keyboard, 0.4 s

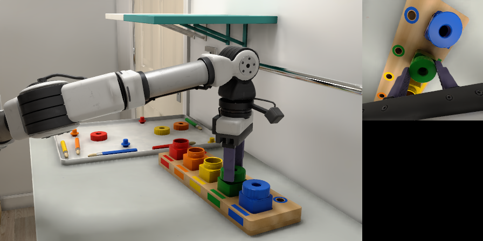R 111 323 805, 0 100 0, -40 0 -92, 52. Base. Camera 402, 0 26 97, 100 -1 0

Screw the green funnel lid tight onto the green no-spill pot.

> f1 e45 x3
